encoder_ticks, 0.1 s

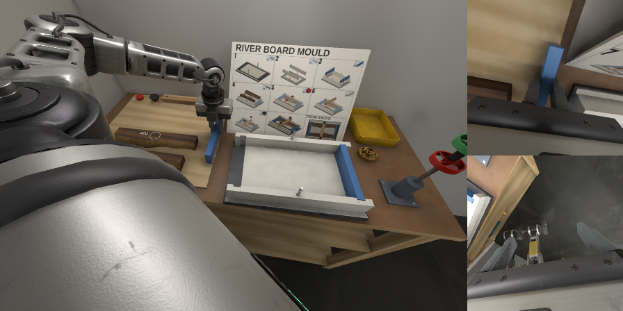R joints -27 126 32 117 -61 76 -138, 371 -281 261, 0 0 -100, 0 -100 0, 110. L joints 79 79 -101 99 -96 68 58, 380 430 40, 0 0 -100, 59 -80 0, 19. Torso joints 421. Base. Head 45 52. Camera 93 53 487, 43 44 -79, 71 -70 0
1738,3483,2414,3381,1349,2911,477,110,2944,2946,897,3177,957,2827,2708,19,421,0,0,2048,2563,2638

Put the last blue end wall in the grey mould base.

1739,3483,2413,3381,1349,2911,477,110,2950,2950,901,3182,958,2837,2708,0,421,0,0,2048,2563,2638
